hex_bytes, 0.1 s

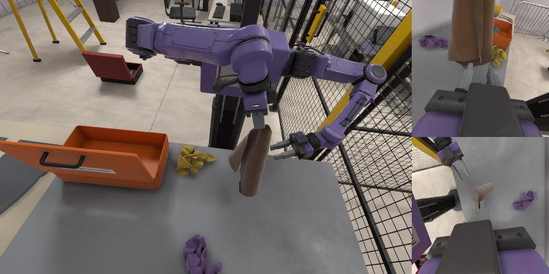R 166 380 356, 34 94 -5, -14 0 -99, 2. L 301 603 413, -94 31 -16, -17 -1 99, 34. Base. Camera 1657, 4 78 62, 100 -4 0

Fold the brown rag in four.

800800800800800800FFF80180A81C7FF82780AA24800800800
